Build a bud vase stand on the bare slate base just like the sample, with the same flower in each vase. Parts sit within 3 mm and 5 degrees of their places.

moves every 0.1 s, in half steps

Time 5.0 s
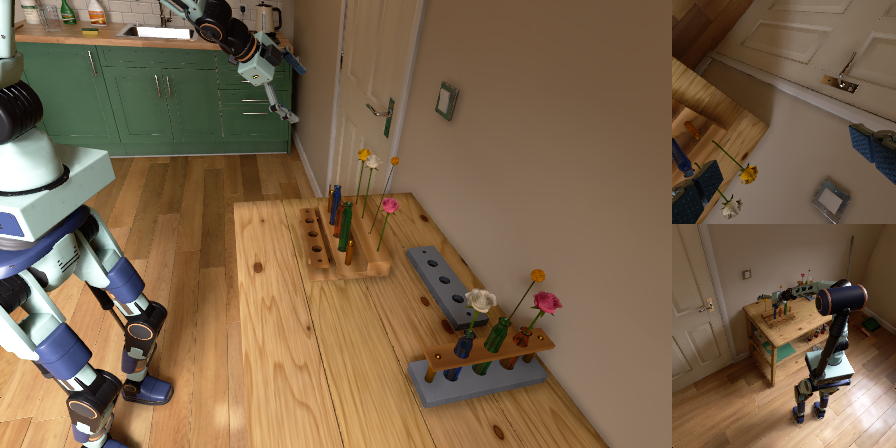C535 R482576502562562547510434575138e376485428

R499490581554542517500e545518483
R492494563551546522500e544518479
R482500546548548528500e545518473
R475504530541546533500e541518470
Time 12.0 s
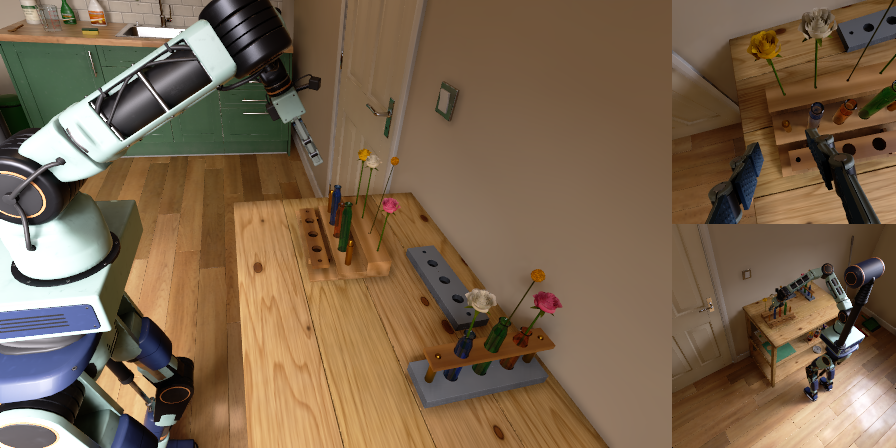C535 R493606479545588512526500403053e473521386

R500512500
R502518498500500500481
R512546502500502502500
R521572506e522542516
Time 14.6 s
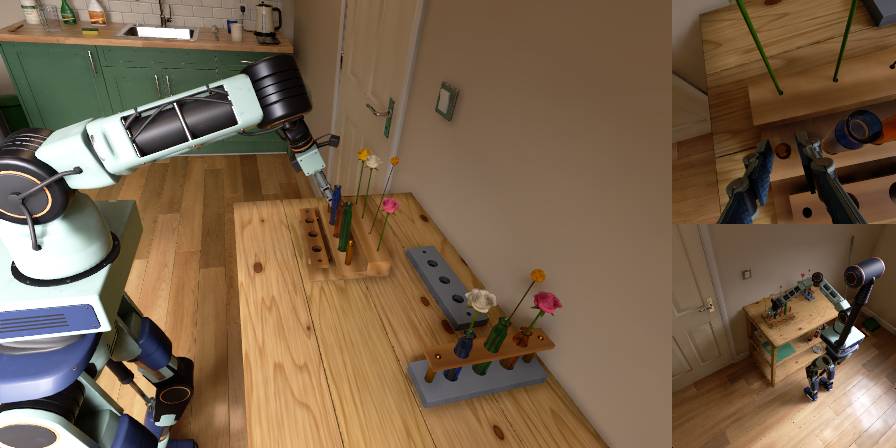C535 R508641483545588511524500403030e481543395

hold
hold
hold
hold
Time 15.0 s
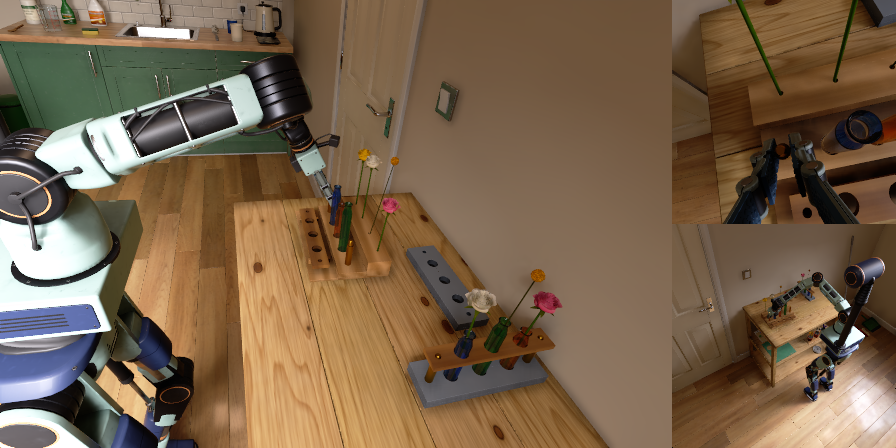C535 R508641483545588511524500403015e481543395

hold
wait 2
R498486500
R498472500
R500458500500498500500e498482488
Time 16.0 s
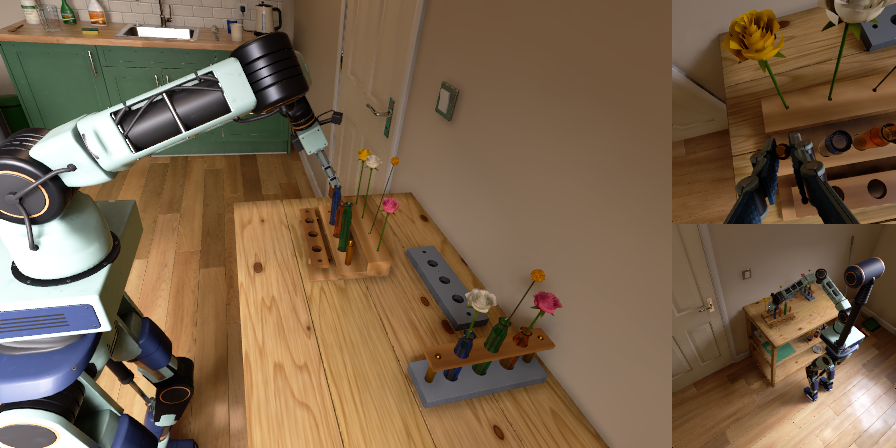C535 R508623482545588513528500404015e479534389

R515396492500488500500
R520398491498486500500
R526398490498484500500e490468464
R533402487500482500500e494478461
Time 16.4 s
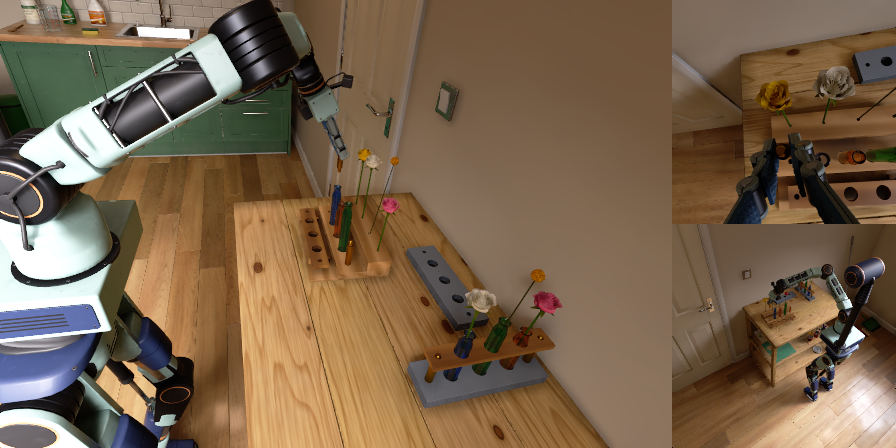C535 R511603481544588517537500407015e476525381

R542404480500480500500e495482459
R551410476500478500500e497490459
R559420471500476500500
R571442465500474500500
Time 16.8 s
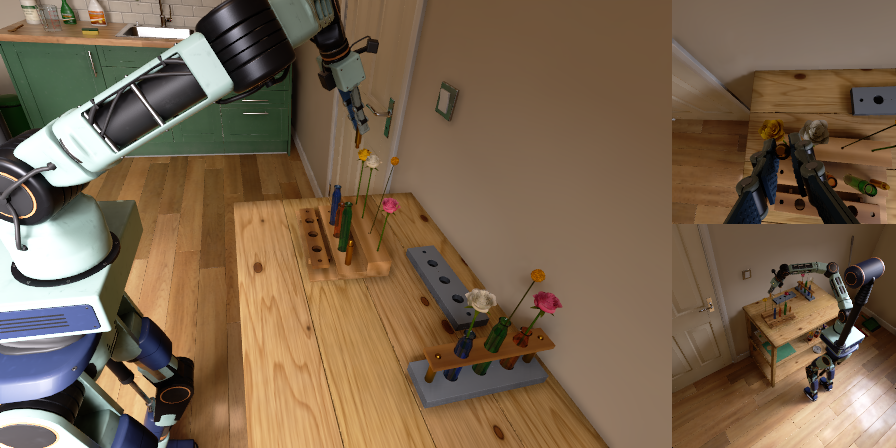C535 R523580475539589524553500415015e475523373

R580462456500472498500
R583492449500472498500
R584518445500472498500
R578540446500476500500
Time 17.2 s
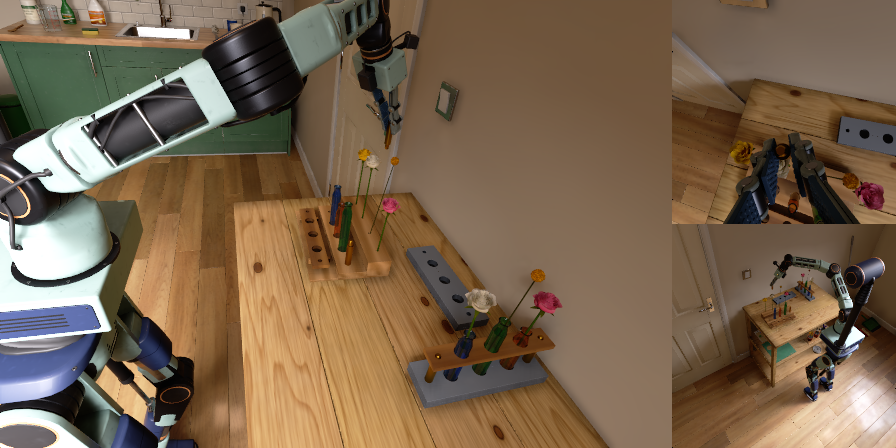C535 R539577466534589531568500427015e479529364

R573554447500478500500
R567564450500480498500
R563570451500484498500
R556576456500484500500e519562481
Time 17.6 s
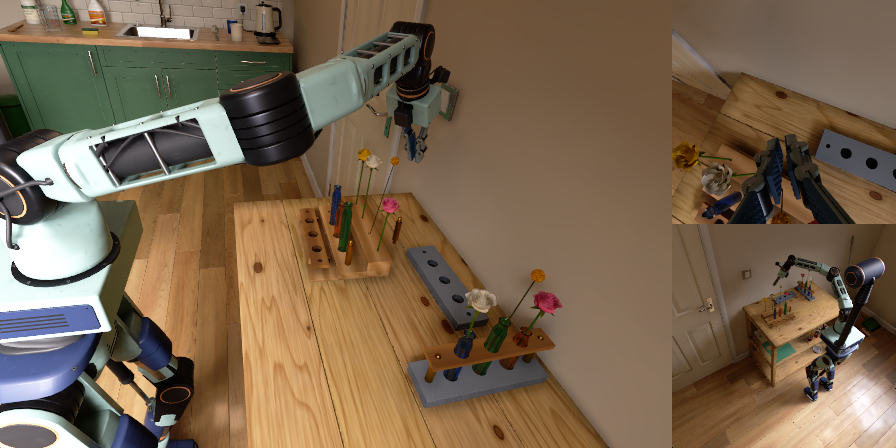C535 R556591454528589537580500440007e484541358

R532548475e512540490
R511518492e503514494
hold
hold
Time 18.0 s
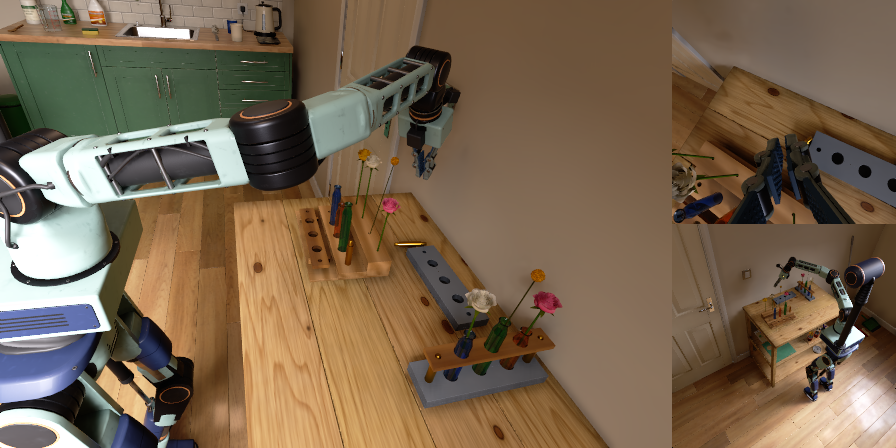C535 R561597450526588539583500444007e486547357

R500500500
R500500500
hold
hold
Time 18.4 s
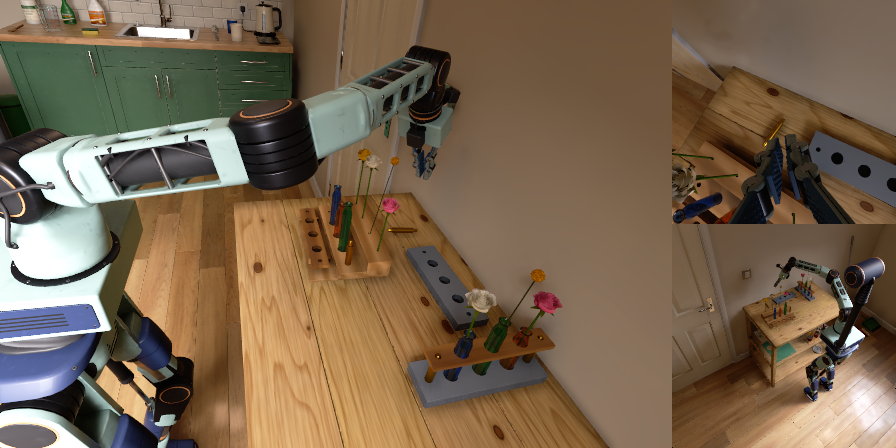C535 R561597450526589539582500443007e486547357

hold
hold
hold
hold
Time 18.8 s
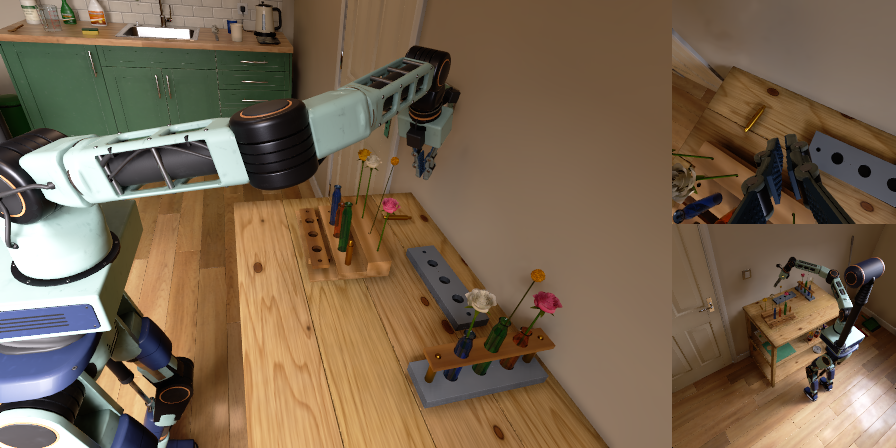C535 R561597450526589538582500443007e486547357

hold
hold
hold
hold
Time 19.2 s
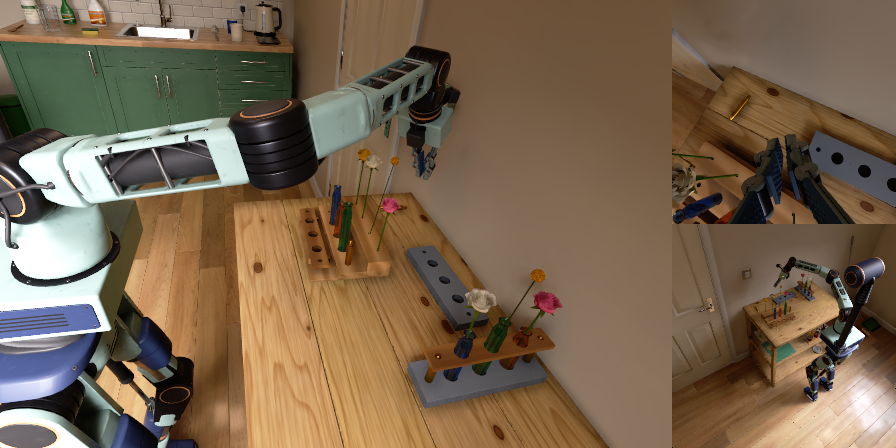C535 R561597450526589538582500443007e486547357

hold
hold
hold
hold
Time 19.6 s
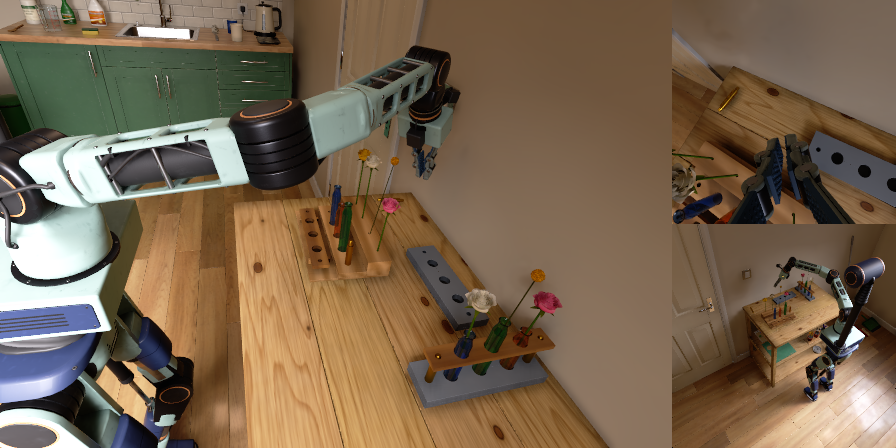C535 R561597450526589538582500443007e486547357

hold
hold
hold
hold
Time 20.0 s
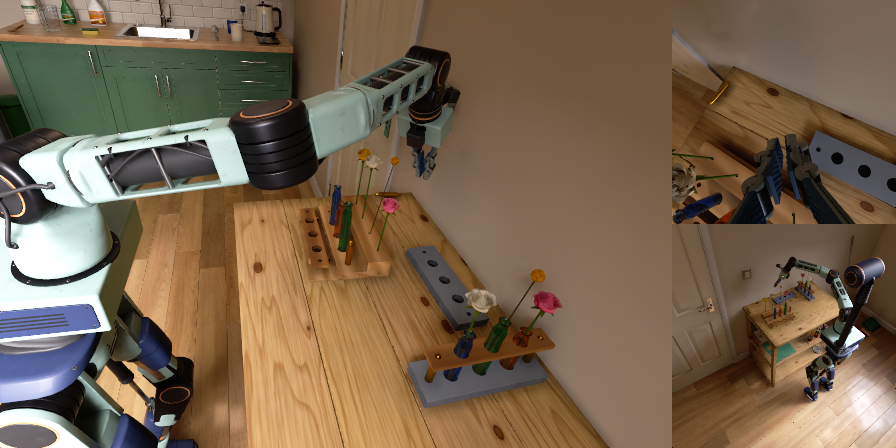C535 R561597450526589538582500443007e486547357

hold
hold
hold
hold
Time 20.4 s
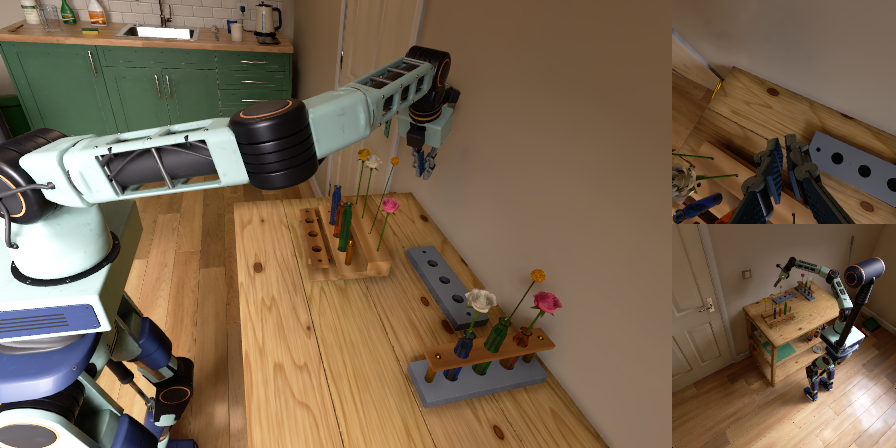C535 R561597450526589538582500443007e486547357

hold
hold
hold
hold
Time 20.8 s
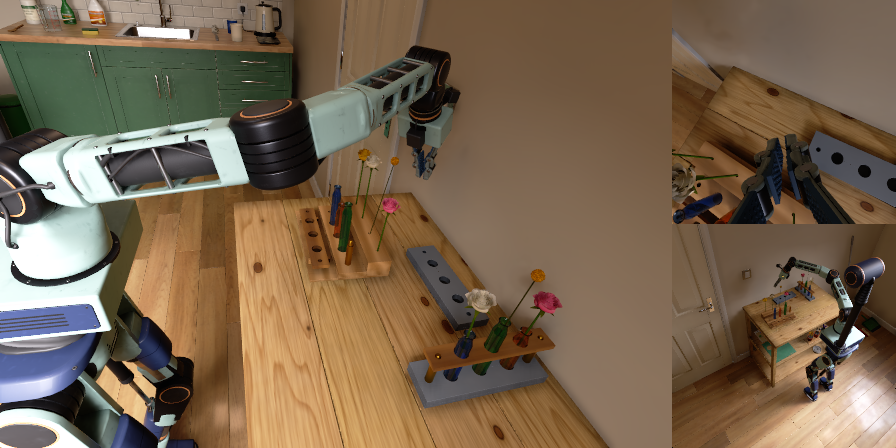C535 R561597450526589538582500443007e486547357

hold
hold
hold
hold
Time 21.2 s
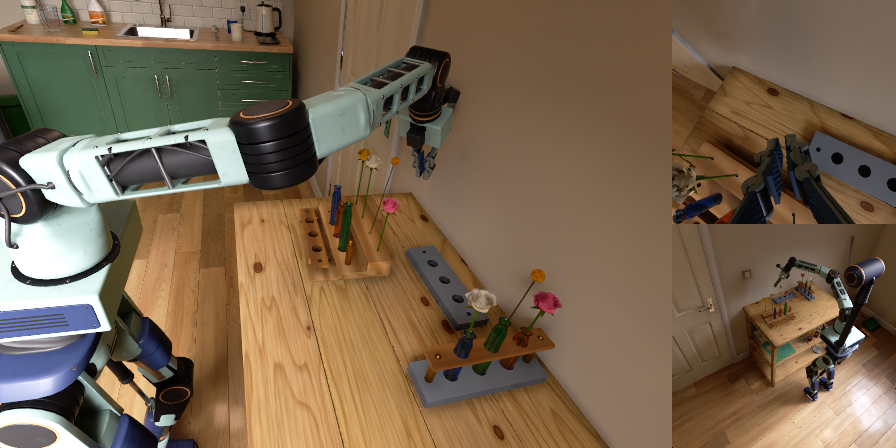C535 R561597450526589538582500443007e486547357

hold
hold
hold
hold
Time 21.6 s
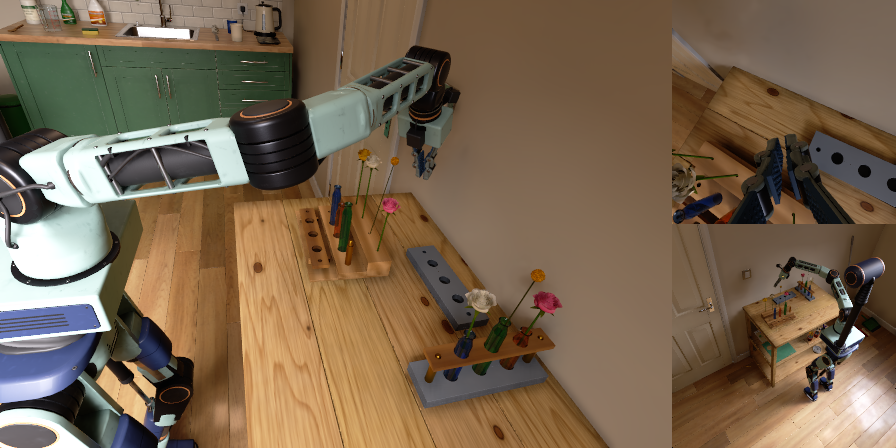C535 R561597450526589538582500443007e486547357

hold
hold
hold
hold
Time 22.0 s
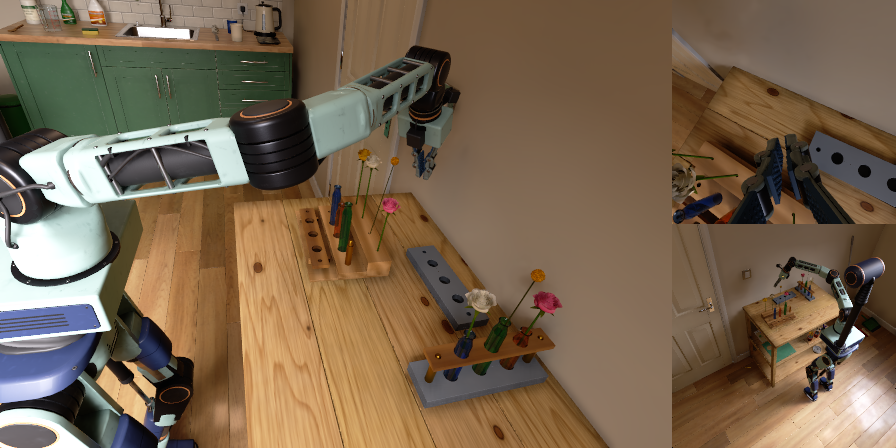C535 R561597450526589538582500443007e486547357

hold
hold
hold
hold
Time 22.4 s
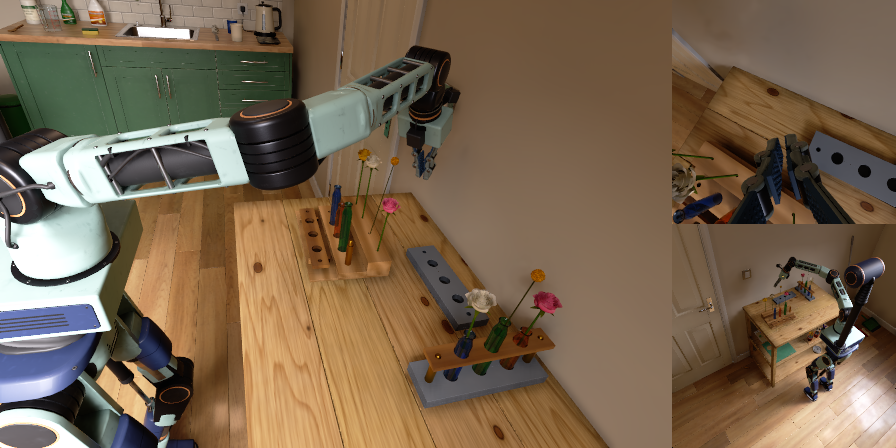C535 R561597450526589538582500443007e486547357

hold
hold
R497488504500500500503
R492476511500498500517
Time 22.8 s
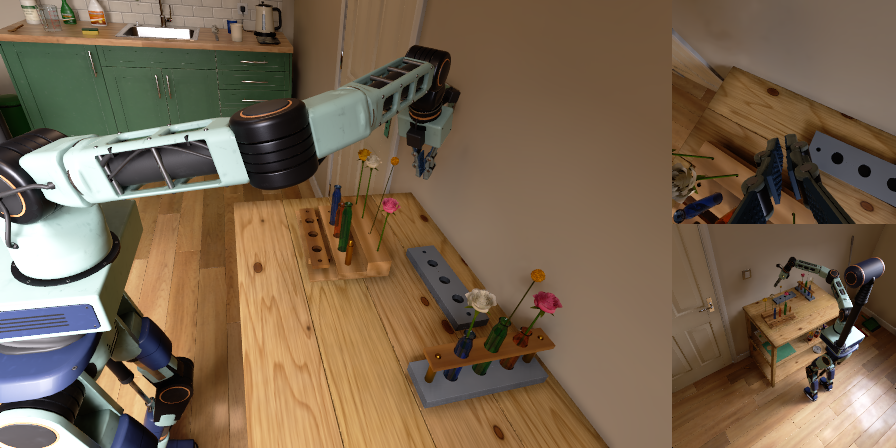C535 R561597451526589539582500443009e486546357

R479470529
R464470549500500500518
R451472567498498500500
R443476576498498502520
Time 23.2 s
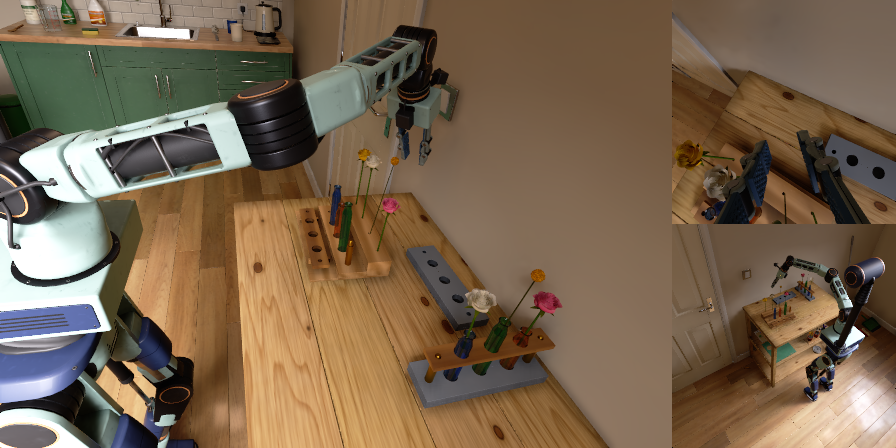C535 R553590460526589539583500445036e485541362

R440480579
R440480579500498500523
R439482577
R437484577500498500525e492490549
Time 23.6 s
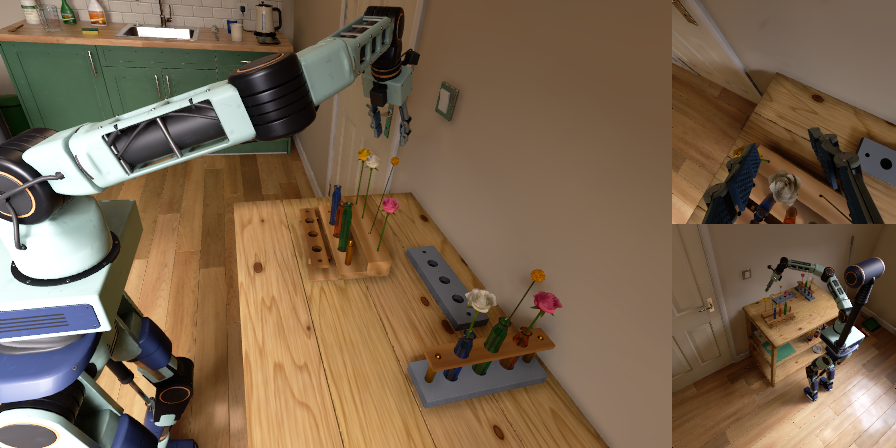C535 R540586477525589538584500445065e483537373

R433486578498496502500
R431490574498496502524
R427490573
R428490569500498500522
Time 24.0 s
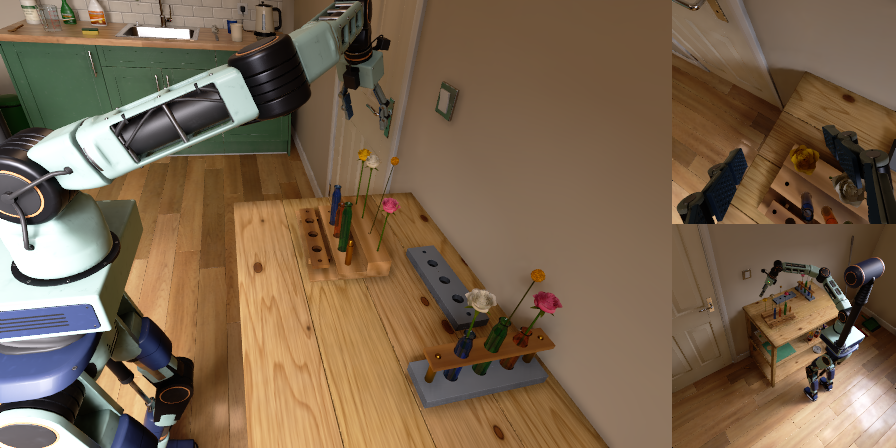C535 R524583494523590537585500447095e480534386

R426492567
R424494567500496502520
R422494566
R422494568498498500522
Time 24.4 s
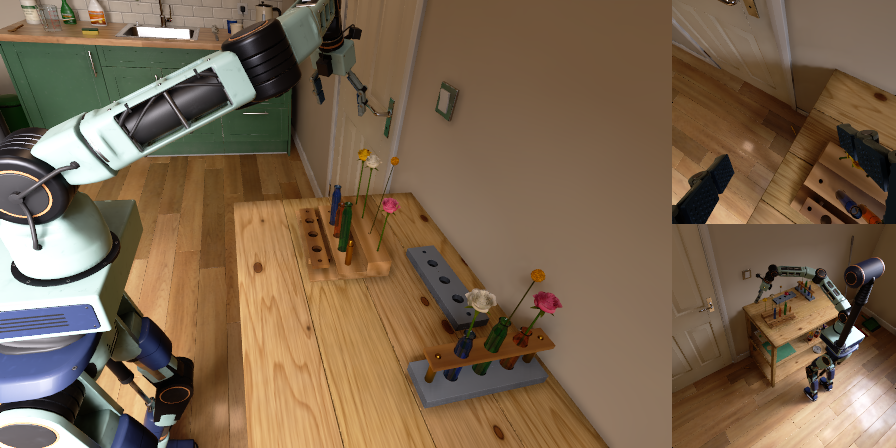C535 R508582509522590537586500449121e475532397

R426494567498498500500
R426492567500498502512e470504562
R433492560e470506558
R445492552500498500500
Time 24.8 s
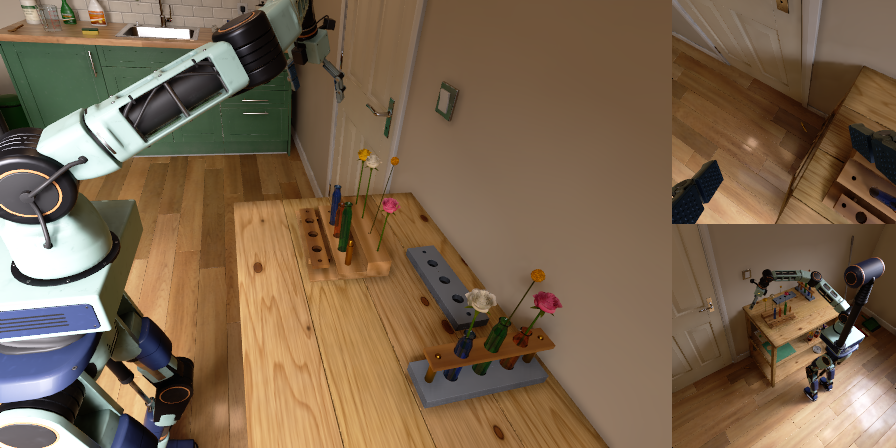C535 R492580523521591536586500450138e468532411

R461492540
R475496526
R488498512
hold
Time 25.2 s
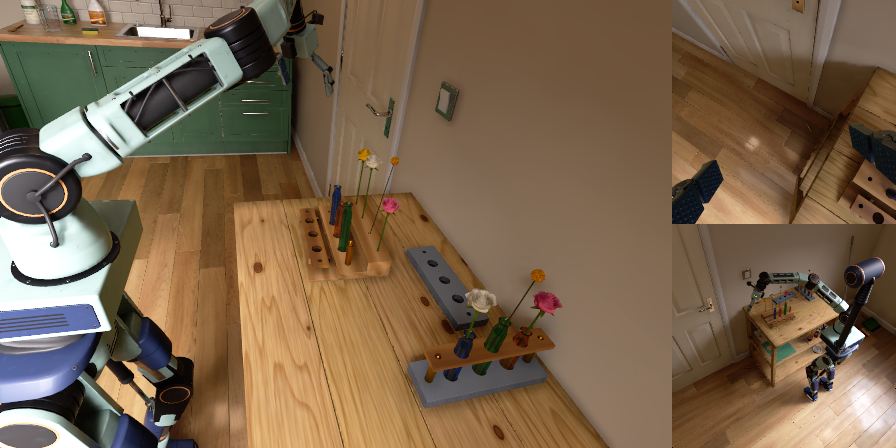C535 R485579529521591536587500450138e464532418

hold
hold
hold
B500502500
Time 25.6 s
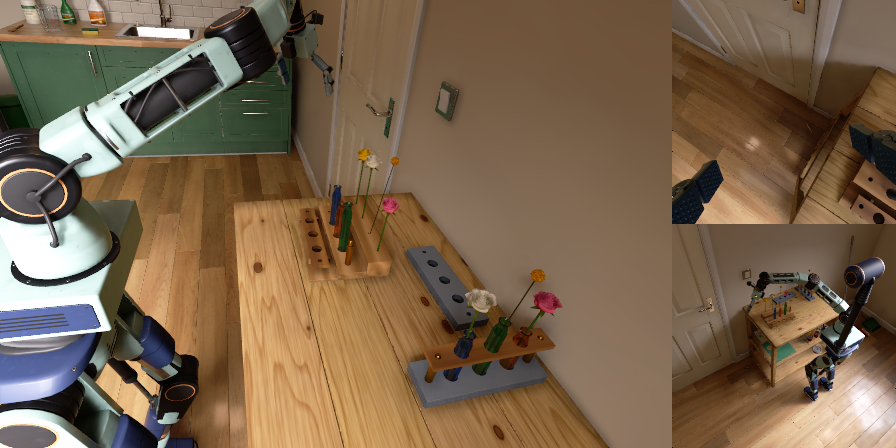C535 R485579529521591537587500450138e464532417

B500504500
B500506500
B499508500
B499510500
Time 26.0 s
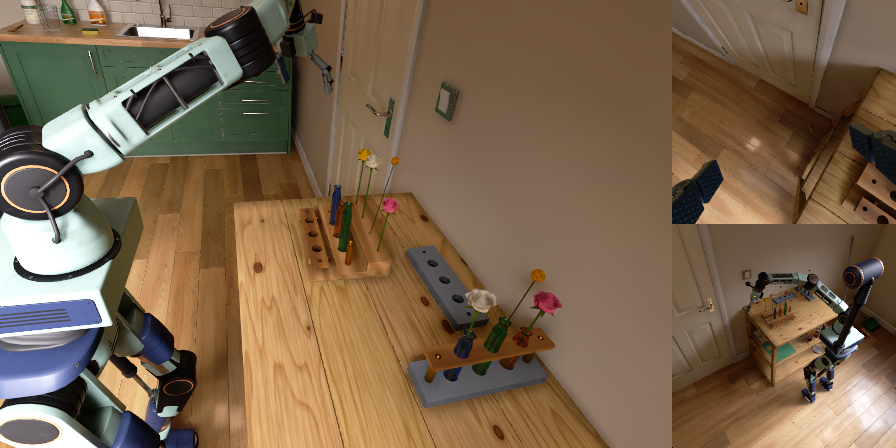C535 R485579532521591537587500450138e463532420

B499512500
B499514500
B499516500
B499518500
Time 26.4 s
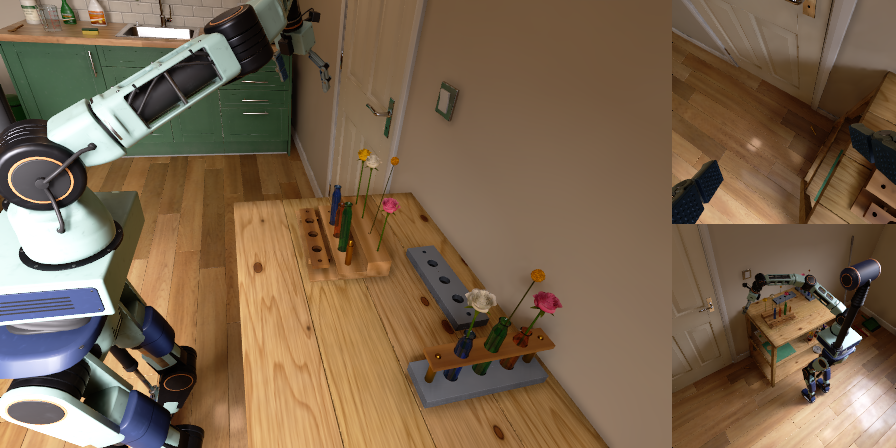C535 R483579538521591537587500450138e462532426

B499519500
B499520500
B499523500
B499525500
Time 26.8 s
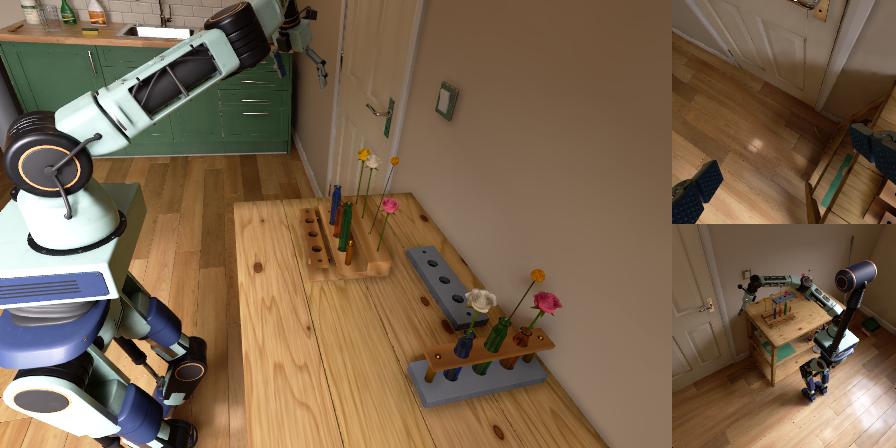C535 R480579547521591537587500450138e459532434

B499526500
B498527500
B498529500
B498530499
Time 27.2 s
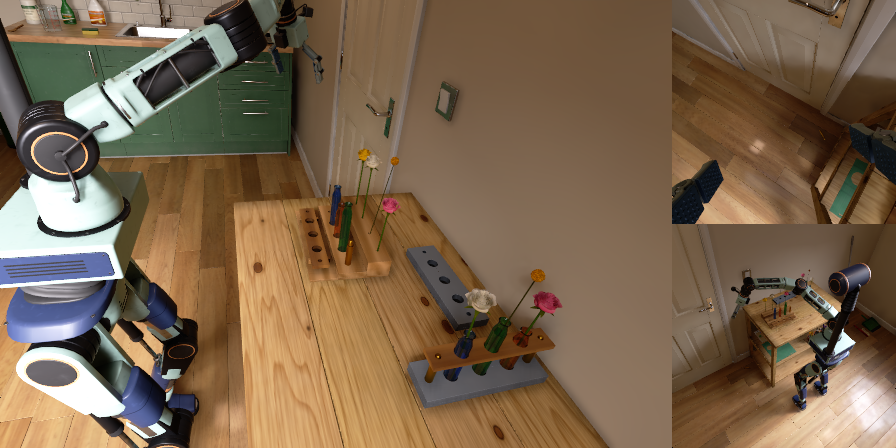C535 R477579559521591537587500450138e456532446

B498531499
B498532500
B498534500
B498536500
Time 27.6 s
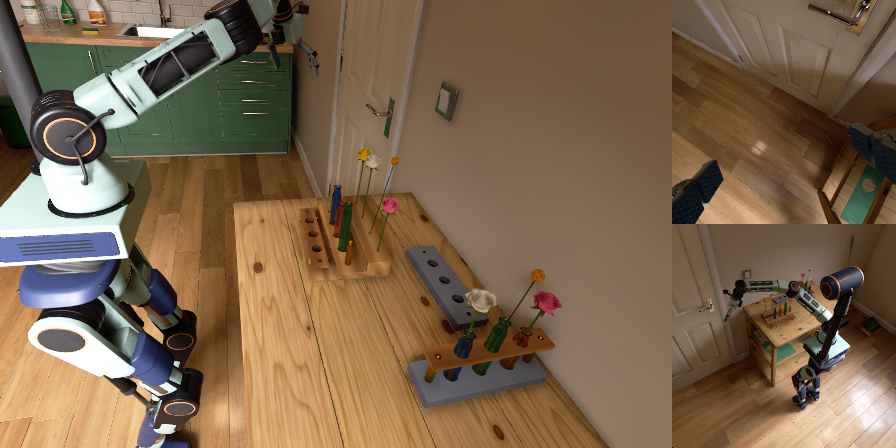C535 R473579573521591537587500450138e452532460

B498537500
B498537500
B498537500
B498538500
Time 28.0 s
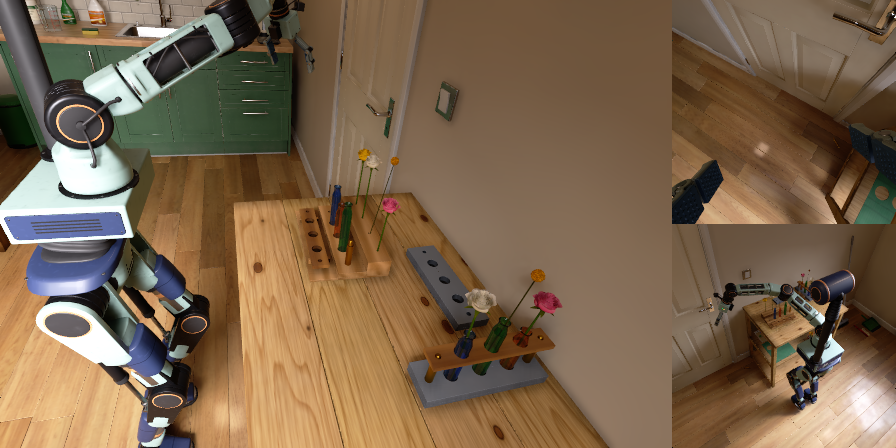C535 R469579587521591537587500450138e447532475

B498539500
B498540500
B498540500
B498540500
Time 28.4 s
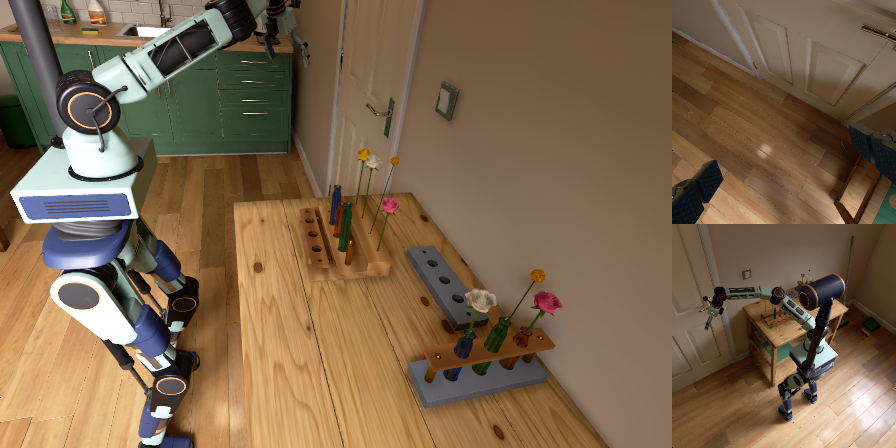C535 R464579606521591537587500450138e443532492

B497540499
B497541499
B498540500
B498539500
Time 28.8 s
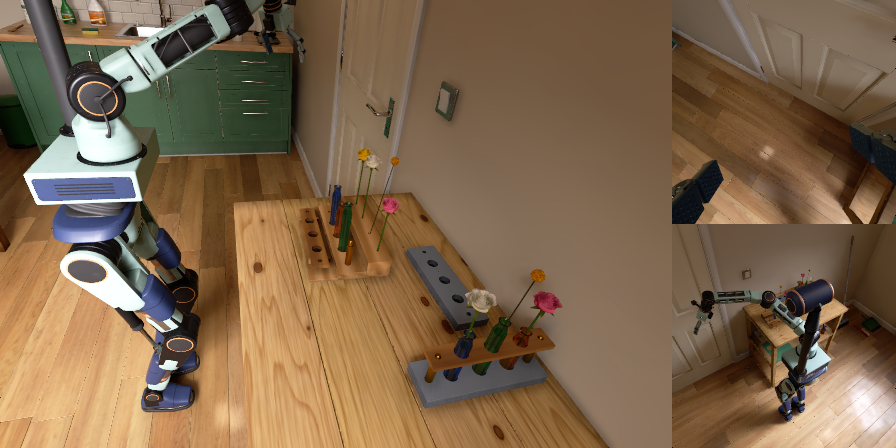C535 R459579623521591536587500450138e438532509

B498540500
B498540500
B498540500
B497538500
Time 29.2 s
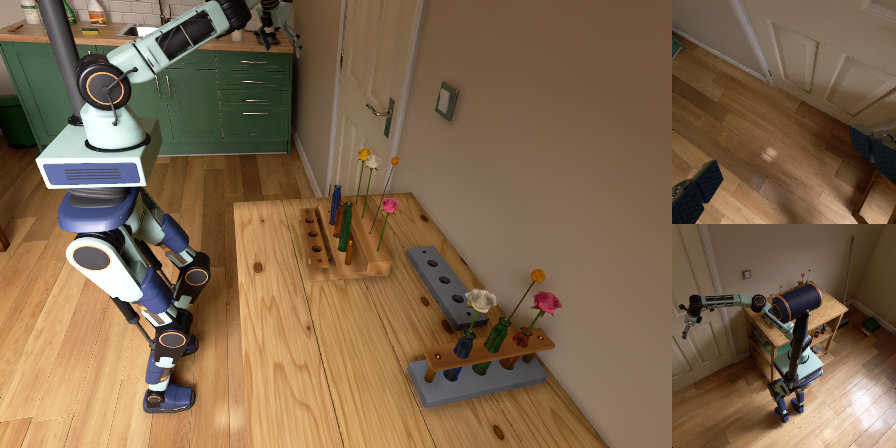C535 R455579640521591536587500450138e433532526

B497537500
B498537500
B498537500
B498536500
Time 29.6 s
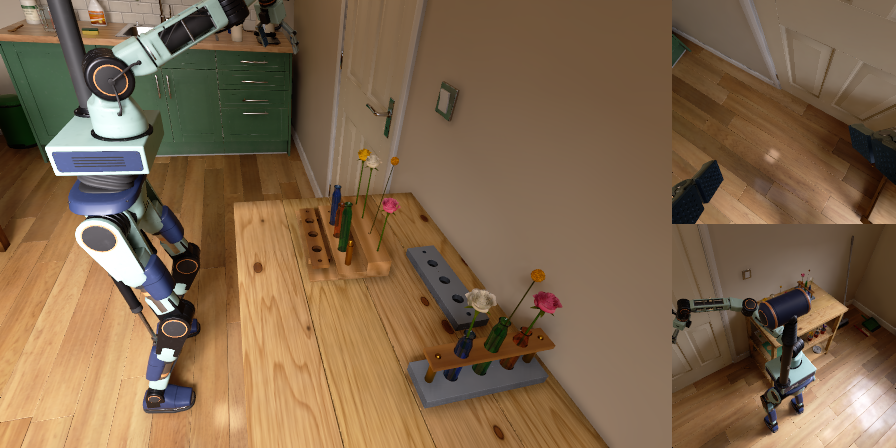C535 R451579654521591536587500450138e429532542

B498534499
B498533499
B498531500
B499531500
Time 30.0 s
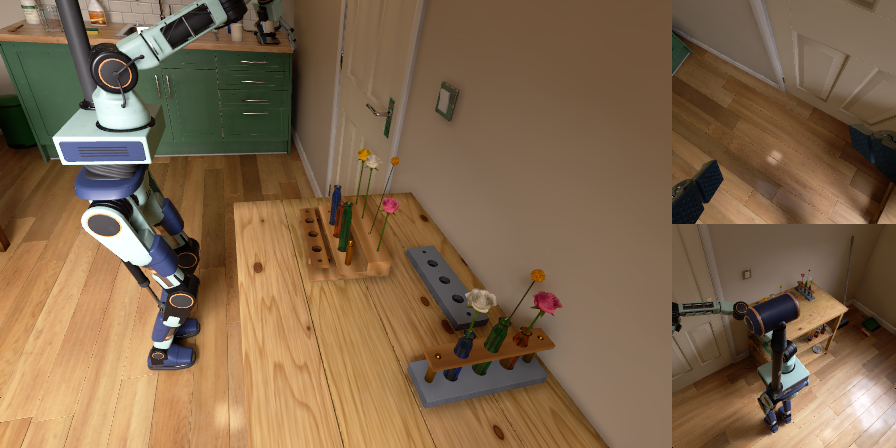C535 R446579670521591536587500450138e425532556

B499529500
B498528500
B498526500
B499525500
